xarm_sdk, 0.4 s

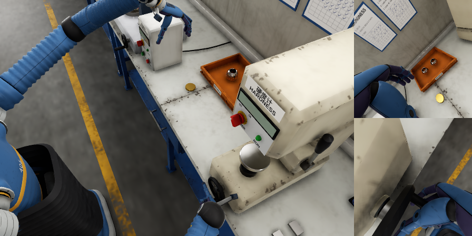R 744 -379 18, 28 83 -48, -1 -50 -87, 44, tips 16 0 143, 15 84 142, 7 35 81, -9 33 73. L 858 148 401, 0 0 -100, -100 0 0, 116, tips 15 27 139, 23 -111 142, 6 -111 142, -10 -112 137. Camera 473 -651 1020, 27 54 -80, 89 -45 0
right.set_servo_cartesian([743.9, -378.7, 18.3, -119.1, -7.8, -14.3])
right.set_gripper_position(323)
right.move_thumb(15.5, 0.1, 142.7)
right.move_index(15.1, 83.8, 142.0)
right.move_middle(6.6, 34.7, 81.2)
right.move_ring(-9.2, 32.5, 73.3)
left.set_servo_cartesian([857.9, 147.6, 401.4, 179.9, 0.1, -90.0])
left.set_gripper_position(850)
left.move_thumb(15.2, 26.8, 138.8)
left.move_index(23.0, -110.9, 142.2)
left.move_middle(6.0, -110.8, 142.1)
left.move_ring(-10.5, -111.5, 137.5)

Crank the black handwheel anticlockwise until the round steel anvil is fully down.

right.set_servo_cartesian([742.4, -382.5, 84.3, -119.4, -7.7, -14.1])
right.set_gripper_position(319)
right.move_thumb(15.2, -1.0, 142.2)
right.move_index(15.1, 84.4, 142.1)
right.move_middle(6.2, 34.4, 80.3)
right.move_ring(-8.4, 31.2, 69.6)
left.set_servo_cartesian([857.3, 146.5, 400.8, 179.8, 0.2, -90.0])
